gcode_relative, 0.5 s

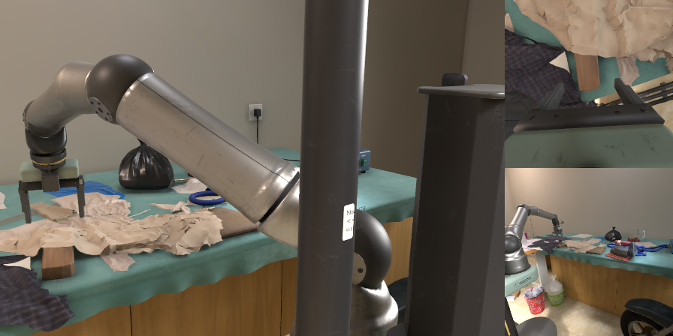R 694 211 136, 20 -6 -98, -27 -96 1, 97. Base. Camera -357 448 470, 78 -58 -22, -59 -81 1

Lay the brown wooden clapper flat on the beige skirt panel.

G91 G1 X11.6 Y-1.1 Z-67.9 A-0.1 B0.1 C1.4 S94.4
M100 (base) 0.0 0.3 0.0
